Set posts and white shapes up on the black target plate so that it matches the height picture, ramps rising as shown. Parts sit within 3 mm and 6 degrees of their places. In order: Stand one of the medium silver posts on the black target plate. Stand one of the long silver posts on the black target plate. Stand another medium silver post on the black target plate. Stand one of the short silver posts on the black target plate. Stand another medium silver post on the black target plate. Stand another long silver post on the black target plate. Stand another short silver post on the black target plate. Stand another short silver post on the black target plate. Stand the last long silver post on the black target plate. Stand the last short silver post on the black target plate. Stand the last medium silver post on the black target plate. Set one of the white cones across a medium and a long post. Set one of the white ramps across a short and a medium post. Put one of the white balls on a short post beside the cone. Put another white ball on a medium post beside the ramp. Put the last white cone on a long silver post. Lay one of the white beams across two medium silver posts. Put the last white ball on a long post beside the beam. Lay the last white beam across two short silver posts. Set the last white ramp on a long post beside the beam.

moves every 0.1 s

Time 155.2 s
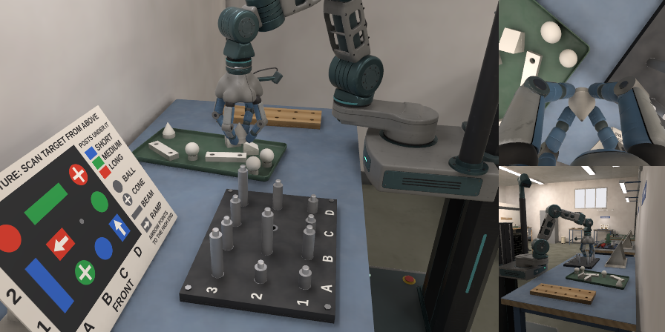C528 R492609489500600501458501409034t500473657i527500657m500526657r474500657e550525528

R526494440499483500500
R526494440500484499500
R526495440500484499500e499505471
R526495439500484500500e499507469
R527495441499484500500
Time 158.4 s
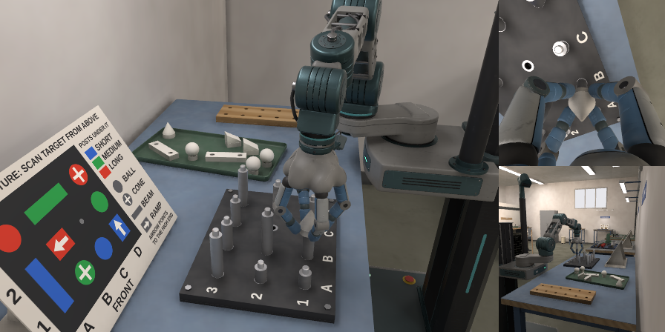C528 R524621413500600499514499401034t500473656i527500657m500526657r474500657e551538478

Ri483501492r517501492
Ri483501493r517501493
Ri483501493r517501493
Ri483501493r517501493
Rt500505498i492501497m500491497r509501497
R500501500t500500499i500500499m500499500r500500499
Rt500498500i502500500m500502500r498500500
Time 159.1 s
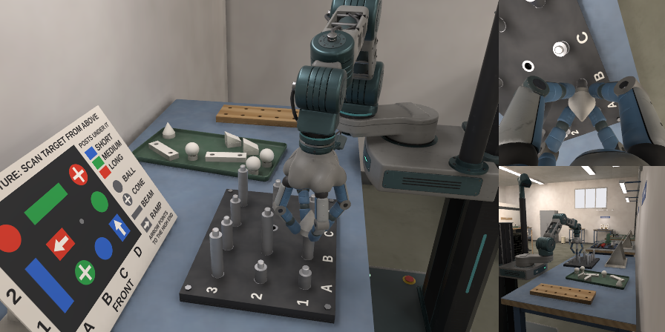C528 R524621413500600499514499401036t500472656i528500657m500527658r473500657e551538478

Rt500496500i504500500m500504500r496500500
Rt500496500i504500500m500504499r496500500
R500500500
Rm500504500r497500500
Rt500499501i502500500
R500495500t500499501r498500500
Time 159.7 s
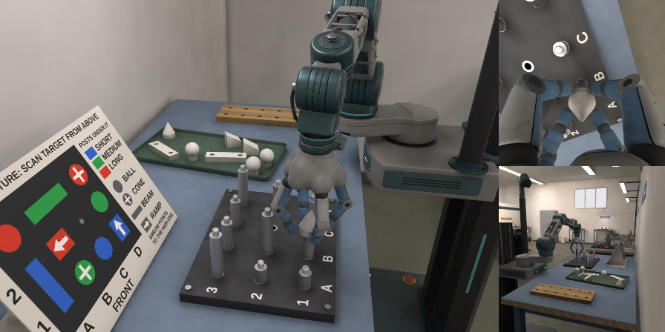C528 R524621413500600499514499401046t500468656i532500657m500532657r468500657e551538478

R500487500t500498501
R499478502
R498470505
R495471517
R490477534
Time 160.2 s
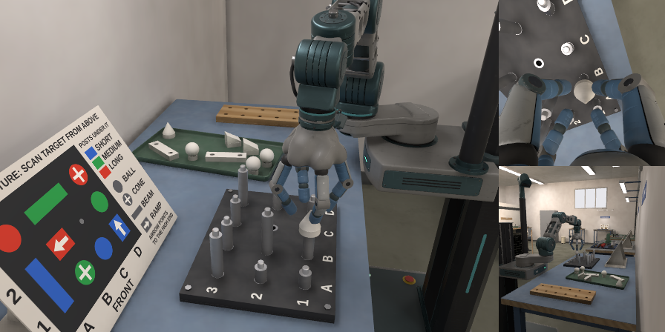C528 R523610416499600499514499401048t500466657i533500657m500533657r467500657e552534482

R485487549500500500500t500502499i498500499m500497499r502500499
R482495556500499500500t500505499i493500498m500492498r507500498
R482501559t500502500i498500500m500497500r502500500
R482504560501498500500t500504499i494500498m500494498r506500498
R481506561501498500500t500498501i503500502m500504502r497500502
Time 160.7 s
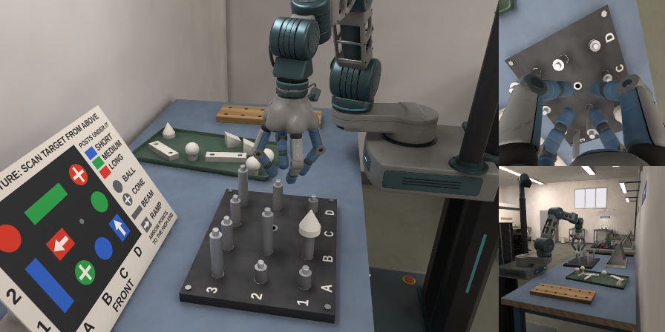C528 R515607445499600499516499401040t500469657i529500656m500529656r471500656e553527505

R481506561501498499500m500504501
R481506561501498499500r496500502
R482507560500498500500
R482507560500498500500
R481506560501498500500i501500500
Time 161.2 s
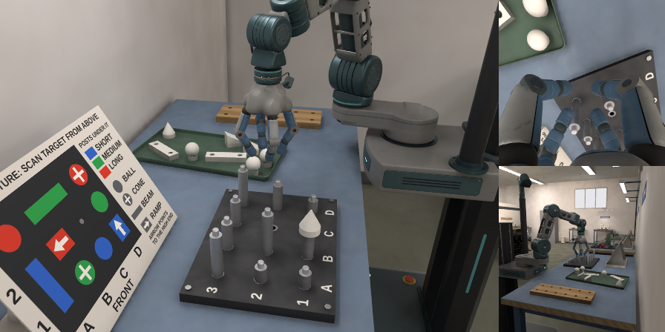C528 R505611477499600499520499402046t500468657i532500658m500532657r468500658e555523526

R481506560501498500500
R482507560501498500500
R482507561501498500500
R481507561501498500500e499503526
R481506560500498500500
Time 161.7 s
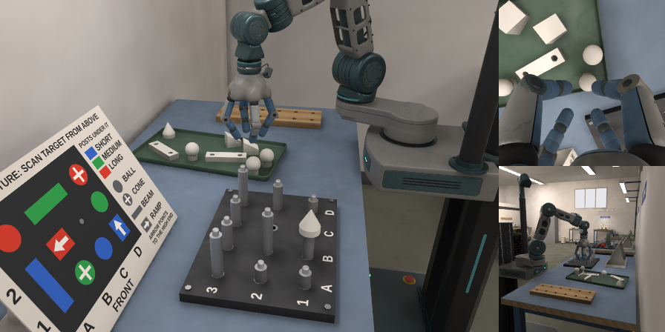C528 R496614509500600500524500403046t500468657i533500658m500533657r468500658e556523540

R482507560500498500500
R481508559501498500500
R481511559
R483515555500499500500
R486520547
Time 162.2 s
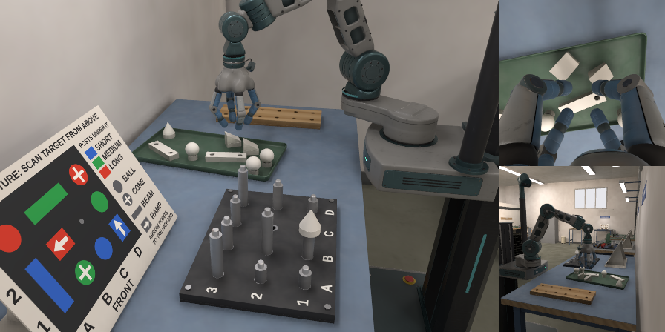C528 R487619537501600500527500404046t500468658i533500658m500533657r468500658e552526551

R490521533
R495521517501500501500
R498515506
R500507501
hold
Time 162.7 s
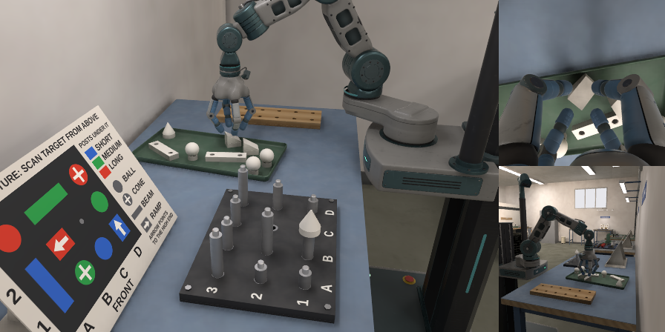C528 R484629550500600500527500404046t500468658i533500658m500533657r468500658e547529554

hold
hold
R499503498
R500506498
R500510498
